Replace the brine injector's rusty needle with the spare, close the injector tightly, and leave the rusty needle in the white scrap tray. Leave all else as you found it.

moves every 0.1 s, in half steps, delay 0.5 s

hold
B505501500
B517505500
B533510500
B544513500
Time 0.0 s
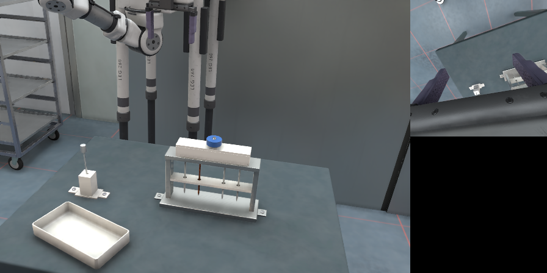C526 R479560512500600500596500471110e398534530

B548514500
B543513500
B531509500
B515504500
hold
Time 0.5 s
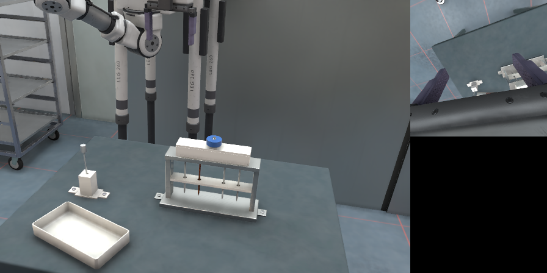C526 R479560500500600500596500471110e398534517

hold
hold
hold
hold
hold
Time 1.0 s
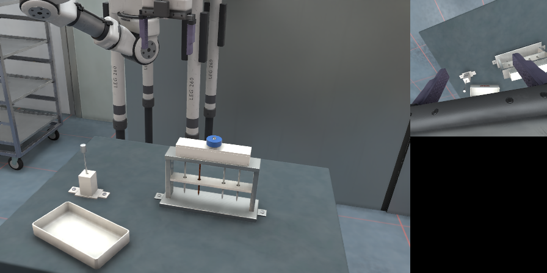C526 R479560485500600501596500471110e397534503

R510506486500534500460
R517514471500570500460
R523518462499590498460e517488494
R524520460499596498460e520512474
R523522458499598498470e525518468
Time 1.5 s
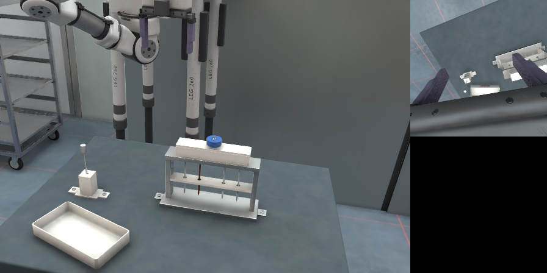C526 R479560486500600500596500471110e397534503

R524520460500600500500e524506479
R526520461500600500500e524504479
R526520459497600499500e526514472
R524520460499600498500e525510476
R524520460499602498500e526510478
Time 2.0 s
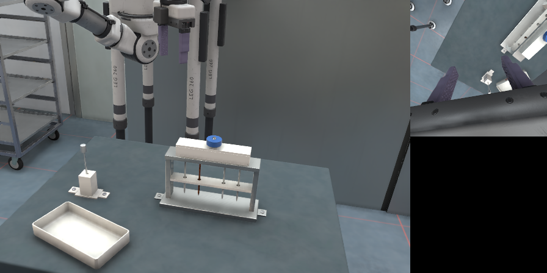C526 R485565476500600500546500411066e402532500

R524518460500602500500e527514475
R526520459500600500500e529510479
R523520458500600500500e529510479
R524520460497600499500e527508482
R524520460497600499500e528496488
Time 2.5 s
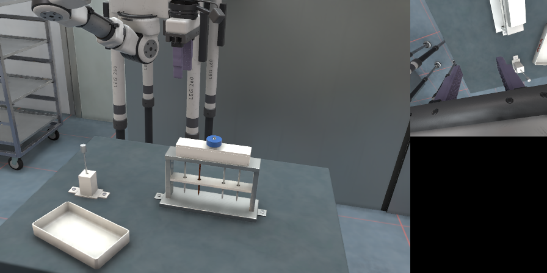C526 R491570465500600500455500411060e409534494

R524520460499600498500e530508483
R526520459499600498500e532510482
R526522459500600500500e534506483
R524518460500600500500e534512482
R524518460499600498500e533512484
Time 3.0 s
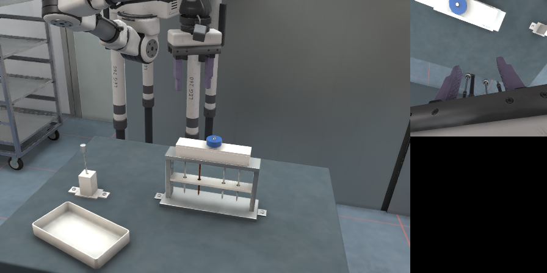C526 R498576454500600500401500483060e417536489

R524520460499600498500e535500490
R524520462500598500500
R523518464500592500500
R518514468499578498500
R510508481499546498500
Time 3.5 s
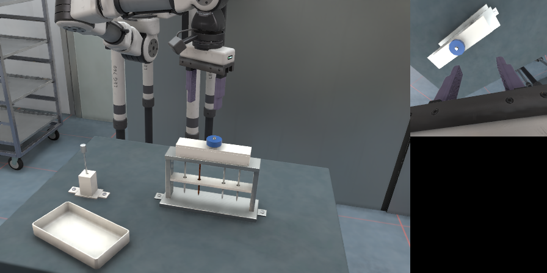C526 R505581443500600500428500569060e426539484

hold
R500500500
hold
R500504500500500500492
R500518500
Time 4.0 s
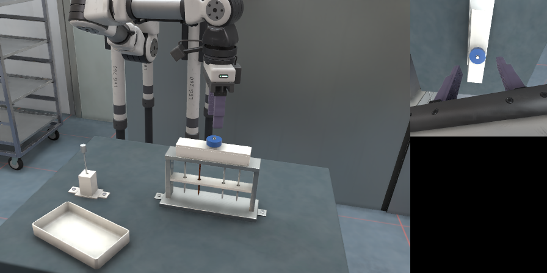C526 R510586434500600500493500600060e435537483

R500534500
R499546498
R499548498
R500542500
R500534500
R500518500
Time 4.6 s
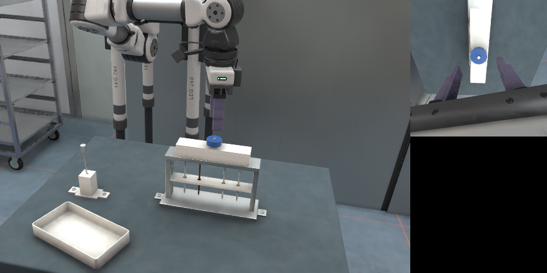C526 R510588434500600500494500600060e434539482

hold
hold
R500500500500500500460
R500500500500500500460
R500500500500500500460
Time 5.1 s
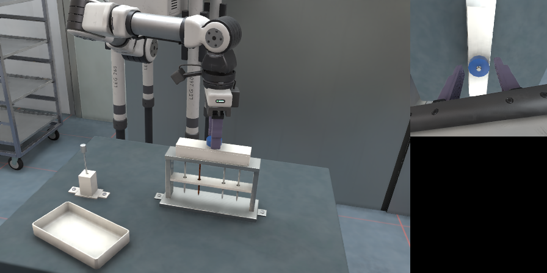C526 R510599434500600500494500600052e433543481

hold
hold
R500500500500500500463
R499500498
hold
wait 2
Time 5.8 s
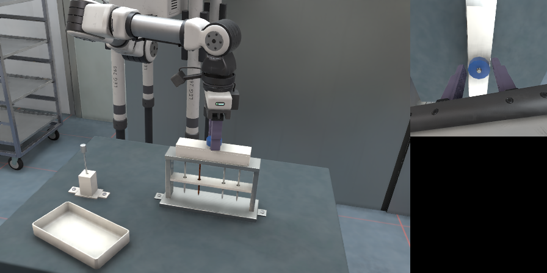C526 R510599435500600500493500600033e433543481

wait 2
R499500498498456501500
R499500498498412501500
R499500498498396501500
R499500498498394501500
R499500498498394501500
R499500498498394501500
R499500498498394501500
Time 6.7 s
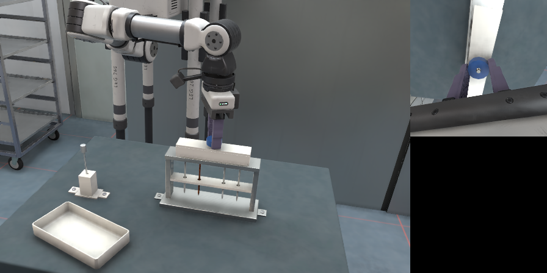C526 R510599435500600500463500593032e432545480

R499500498498394501500
R499500498498394501500
R499500498498394501500
R499500498498392501500e500522494
R499500498498392501500
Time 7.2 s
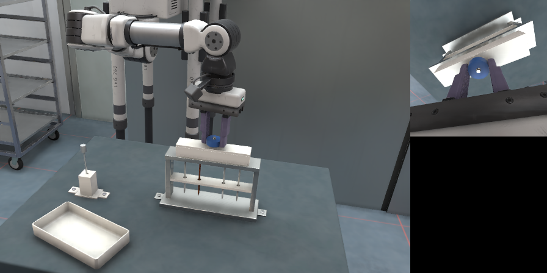C526 R510599435500600501402500520032e432550478

R499500498498394501500
R499500498498394501500
R499500498498394501500
R499500498498394501500
R499500498497394499500
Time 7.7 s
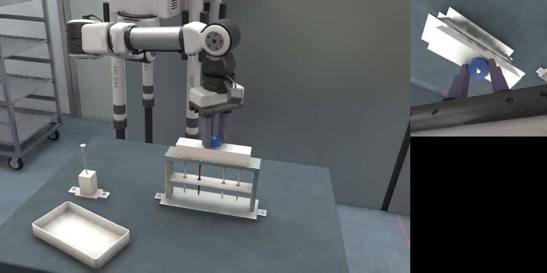C526 R510599435500600501430501429032e432555477

R499500498497394499500
R499500498498394501500
R499500498496394501500e497488503
R499500498496394499500
R499500498497394499500
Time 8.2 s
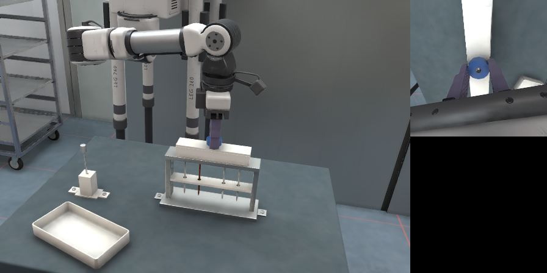C526 R510599435500600501521501402032e432558476

R499500498497392499500
R499500498497392499500
R499500498497394499500
R499500498497394499500
R499500498497394499500
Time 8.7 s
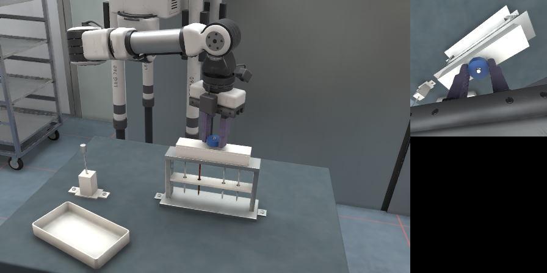C526 R510599435500600501593501463032e433558476

R499500498497402499500
R499500498499438498500
R499500498500476500500
hold
hold
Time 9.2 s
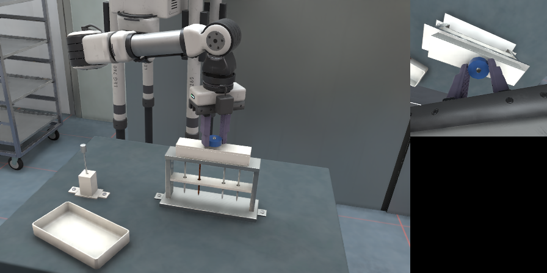C526 R510599435499600500581500558032e433560476

R500500500500500500500
hold
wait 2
R500500500500504500511
R500500500500514500500
R500500500499552498500e495484504
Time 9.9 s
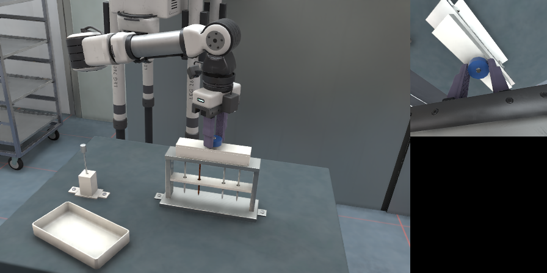C526 R510599435500600500562500579032e433560476

R500500500499594498500e494466508
R500500500500616500500
R500500500502620499500
R500500500501620497500
R500500500499620498500
R500500500500620500500
R500500500500620500500
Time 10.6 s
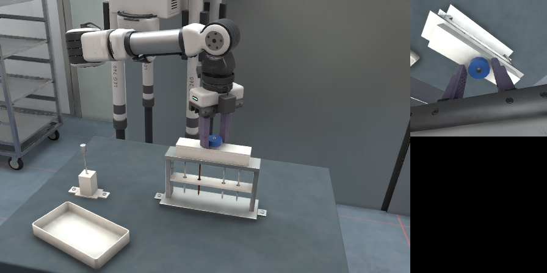C526 R510599435500600500591500540043e432555477

R500500500499620498500
R500500500499620498500e499492503
R500500500501620497500
R500500500501620497500
R500500500500620500500
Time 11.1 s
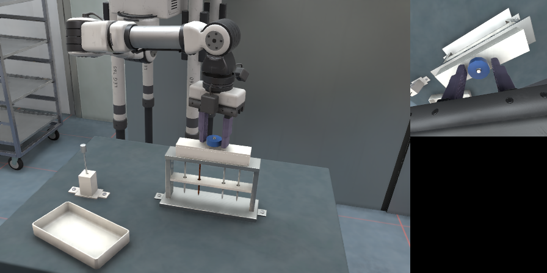C526 R510599434499600500576500435043e432551478

R500500500500620500500
R500500500499620498500
R500500500499620498500e499486504
R500500500501620497500e498498501
R500500500501620497500e499510496
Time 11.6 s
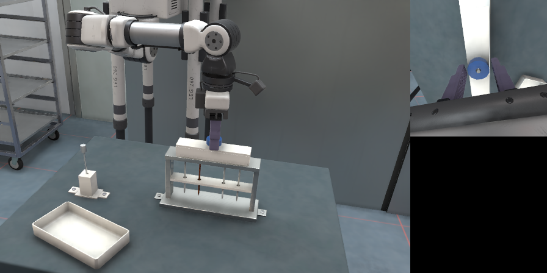C526 R510599434500600500475500403043e432547479

R500500500502620499500
R500500500500620500500e502500499
R500498500500620500500e499504498
R500500500501620497500
R500502500502620499500e500502500
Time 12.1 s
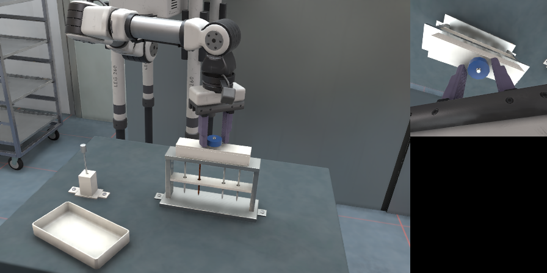C526 R510599435500600500402500480043e432545480

R500500500500620500500e501506497
R502500499500620500500
R500500500500612500484
R500498500499568498500
R500500500500514500500
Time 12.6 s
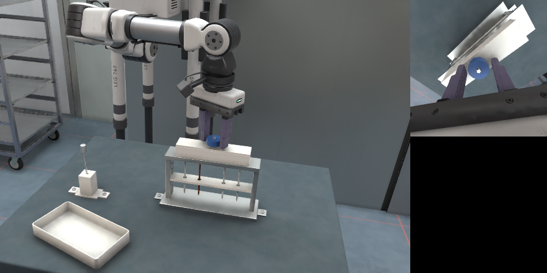C526 R510599435500600500439500579043e432545480

R500500500500452500500
R500500500500406500500
R500500500500384500500
R500500500500380500500
R500500500499380503491
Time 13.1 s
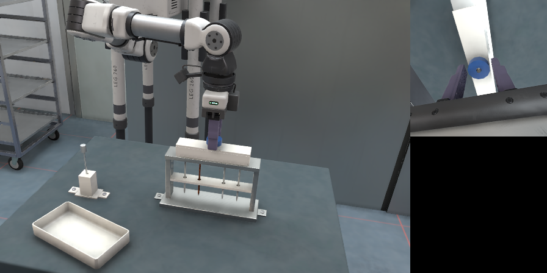C526 R510599435500600500520500598043e433542481

R500500500499380503500
R499500498499380503500
R499500498499380503500
R499500498498380501500
R499500498496380501500
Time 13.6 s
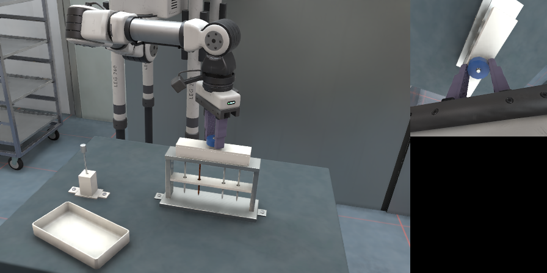C526 R510599435500600500435500576033e432548479

R499500498496380501500e502522493
R500500500496378501500
R502500499496378501500
R502500499496380501500
R502500499496380501500
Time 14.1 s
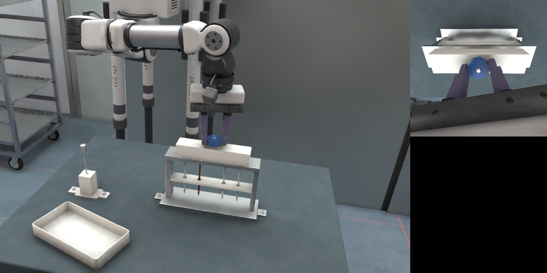C526 R510599435500600501403501475033e432553477

R500500500496380501500
R500500500496380501500
R500500500496380499500e497488503
R502500499496380499500
R500500500496380499500
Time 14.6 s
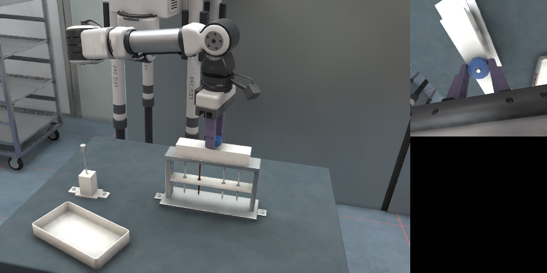C526 R510599435500600501480501402033e432557476

R500500500497378499500
R501500502497378499500
R501500502497380499500e494492502
R501500502497380499500e493484505
R501500502499380498500
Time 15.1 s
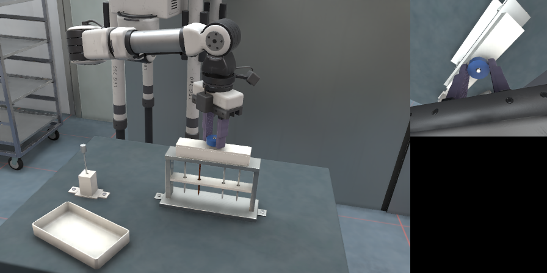C526 R510599434499600501579501439033e433557476

R500500500500388500500
R500500500500430500500
R498500501500474500500
hold
hold
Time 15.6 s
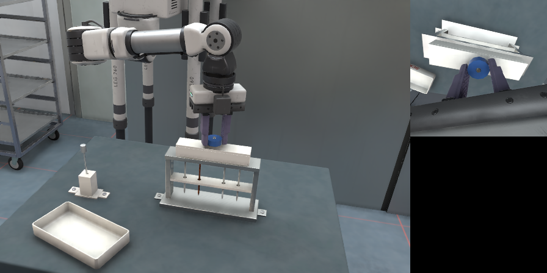C526 R510599434499600500589501545033e432557476

R500500500500502500510
R500500500500512500500
R500500500500554500500
R498500501500596500500
R500500500499616498500
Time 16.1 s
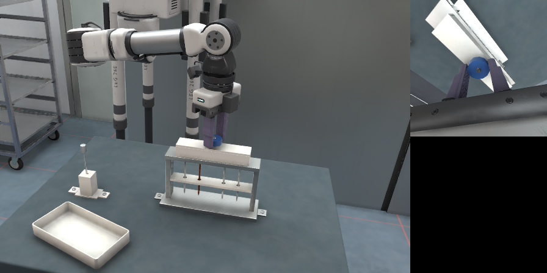C526 R510599434500600500562500578033e432558476

R500500500499620498500
R500500500501620497500
R500500500501620497500
R500500500500620500500
R500500500500620500500
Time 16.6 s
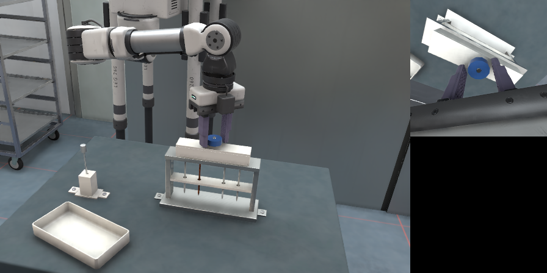C526 R510599434500600500596500529043e432556477

R500500500499620498500
R500500500501620497500
R500500500501620497500
R500500500500620500500
R500498500500620500500
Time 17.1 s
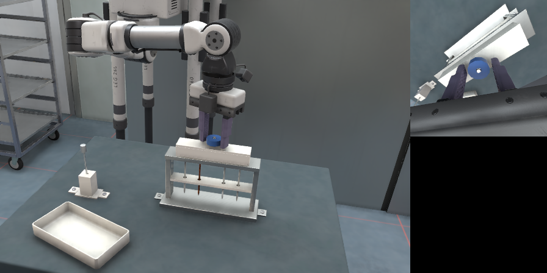C526 R510599435499600500568500427043e432551478

R500500500499620498500
R500500500499620498500e499488504
R500500500502620499500e500500500
R500500500501620497500
R500500500499620498500e500498500
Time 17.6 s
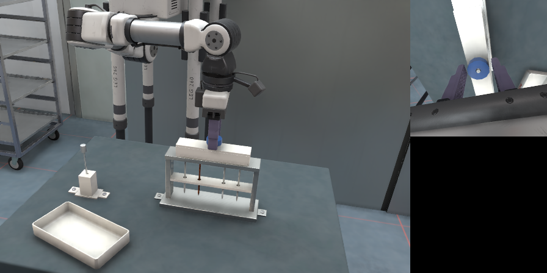C526 R510599435499600500464500407043e432546479

R500498500500620500500e499506498
R500500500502620499500
R500500500502620499500e500502500
R500500500500620500500e500502500
R500502500500620500500
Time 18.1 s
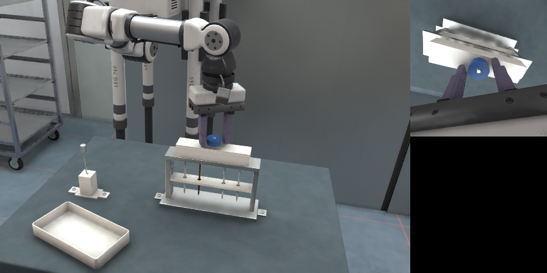C526 R510599435500600500400500491043e432544480

R500500500500620500500e500500500
R500498500499620498500e499508496
R500500500499612498484
R500500500500568500500
R500500500500514500500
